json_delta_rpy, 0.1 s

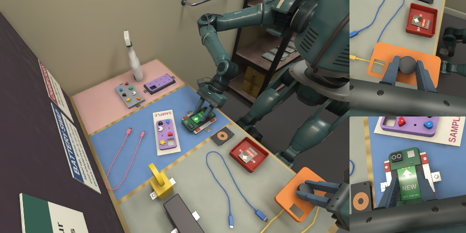R 522 -159 38, 60 4 -80, 5 -100 -1, 36. L 494 242 117, 5 -56 -83, -100 -9 0, 32. Base. Camera 814 172 584, -29 -55 -78, -84 54 -7

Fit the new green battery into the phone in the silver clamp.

{"right": {"position": {"x": 0.1, "y": 0.0, "z": -2.7}, "grip": 0.26}, "left": {"grip": 0.00}}
